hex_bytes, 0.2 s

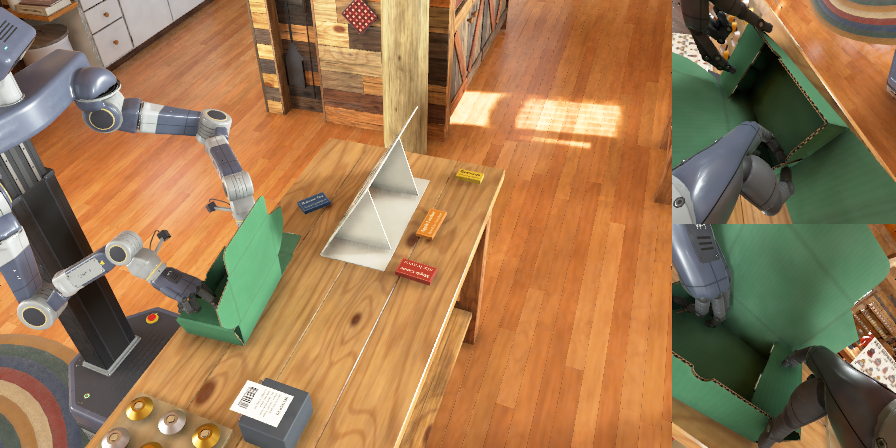R -428 1092 948, 19 97 -16, 93 -23 -30, 96, tips 15 -14 122, 23 98 126, 6 108 125, -10 40 66, -22 39 59. L -302 1138 1142, 32 93 19, 19 -26 95, 30, tips 17 -35 109, 19 -53 108, 3 -107 126, -13 -107 122, -25 -90 107. Base. Camera 1169, -6 66 75, 100 9 0

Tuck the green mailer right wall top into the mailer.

8008098088008008001847FE80F8048008008007FC7F08068008008008008008007EA7F77B3800800800A9C80083F7FD7F27A97FF8098F17B580790E7E080B8DA7E0800800800
